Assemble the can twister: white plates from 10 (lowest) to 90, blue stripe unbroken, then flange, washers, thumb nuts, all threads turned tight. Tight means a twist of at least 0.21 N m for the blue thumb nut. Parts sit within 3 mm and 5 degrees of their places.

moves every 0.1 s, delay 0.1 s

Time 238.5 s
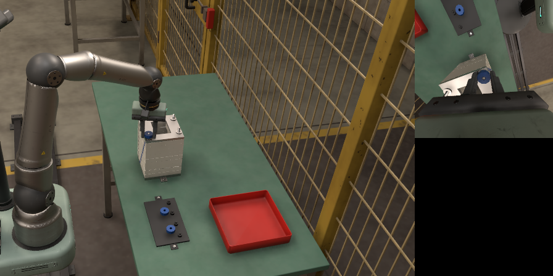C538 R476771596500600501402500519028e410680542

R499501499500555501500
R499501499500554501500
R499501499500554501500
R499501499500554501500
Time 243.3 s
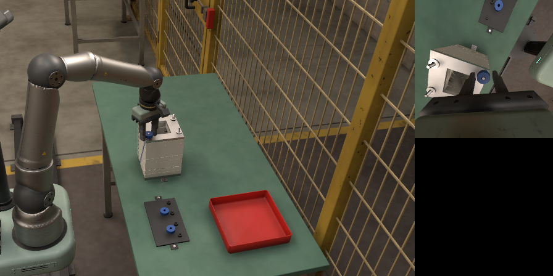C538 R476771596500600500442499418039e412680541

R500500500501470500500
hold
hold
R500500500500500500461
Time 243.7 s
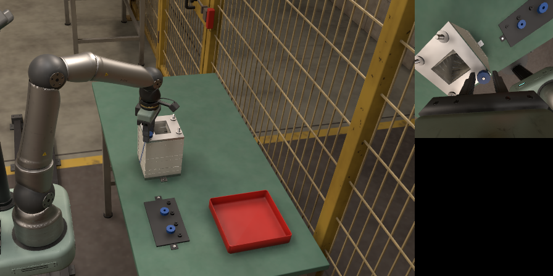C538 R476771596499600500475500403039e413680540

hold
hold
hold
R500500500500504500500e497500503
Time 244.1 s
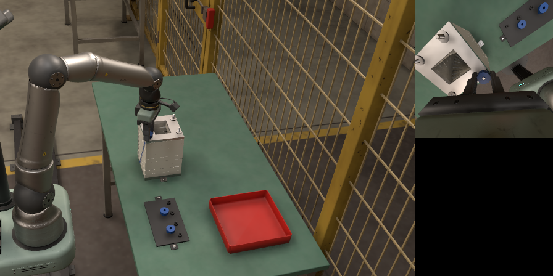C538 R476771596500600500476500403029e413680540

R500500500500520500500
R500500500500537500500
R500500499500544500500
R500500499499545500500
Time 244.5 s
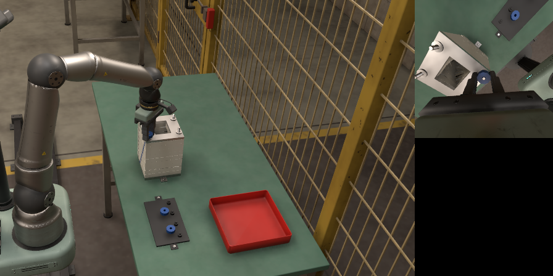C538 R476771596500600501441500420029e412680541

R500500499499546500500
R500500499500546500500
R500500499500546500500
R499500499500546500500
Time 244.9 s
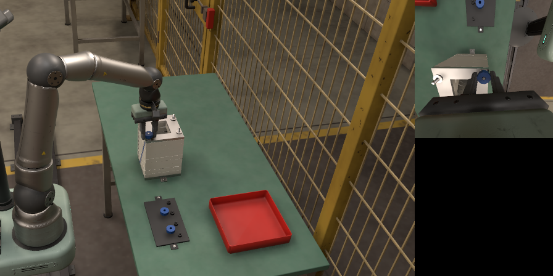C538 R476771596500600500403500477029e411680541

R499500499500546501500
R499500499500545501500e496501505
R499500499500545501500
R499500499500543501500
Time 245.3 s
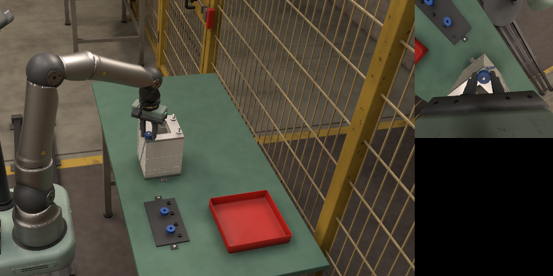C538 R476772596500600500411500546029e410681543

R499500499500526501500
R499500499500509501500
hold
hold
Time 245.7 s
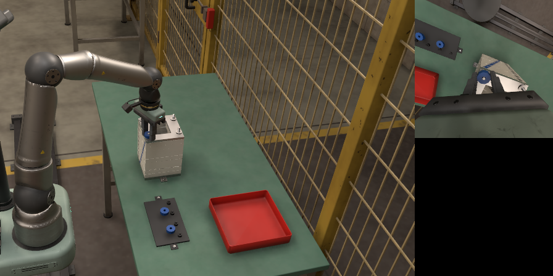C538 R476772596501600500431500572029e410681543

R499500499500521501500
R499500499500543501500
R499500499500550501500
R499500499500551501500
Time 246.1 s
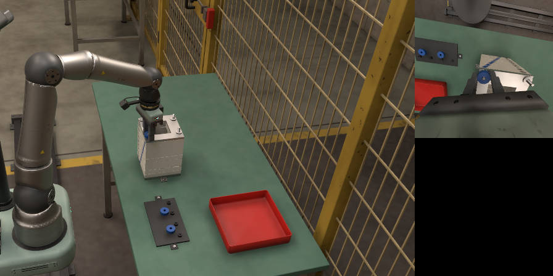C538 R476772596500600500466500594029e409681544

R499500500500551501500
R499500500500551501500e495501506
R499500500500552500500
R499500500500552500500
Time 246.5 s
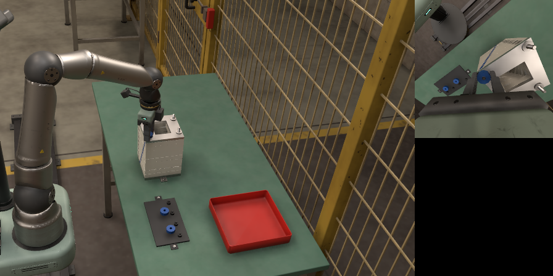C538 R476772596500600500542500591029e408681546

R500500499500552500500
R500501499500551500500
R500501499500551500500e494502509
R500501499500549500500
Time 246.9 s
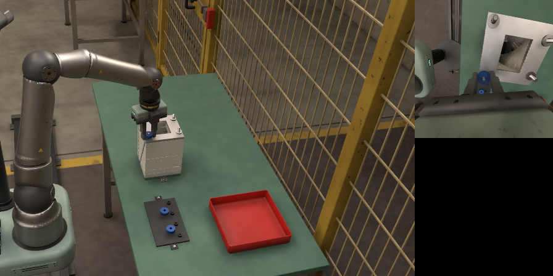C538 R476772596500600501594500535027e406682548

R499501499499536500500
R499500499499520500500
R499500499500509500500
hold
